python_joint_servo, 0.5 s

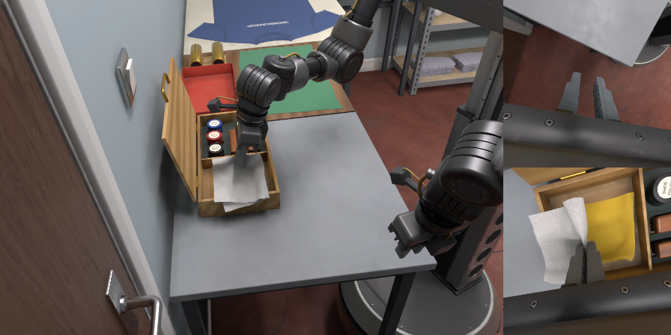R joints 21 4 -15 90 -16 -96 52, 569 -204 921, 25 -13 -96, -37 -93 2, 3. L joints 74 41 -107 109 -55 -11 53, 425 211 943, -5 -25 -97, -99 17 0, 20. Torso joints 915. Camera 852 500 1553, -31 -69 -66, -89 46 -6
right.servo_j([0.358, 0.068, -0.269, 1.565, -0.284, -1.680, 0.904])
right.gripper.move(0.003)
left.servo_j([1.300, 0.711, -1.864, 1.895, -0.964, -0.186, 0.918])
left.gripper.move(0.020)
torso.move(0.915)

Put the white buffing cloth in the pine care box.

right.servo_j([0.291, 0.115, -0.196, 1.502, -0.294, -1.557, 0.844])
right.gripper.move(0.000)
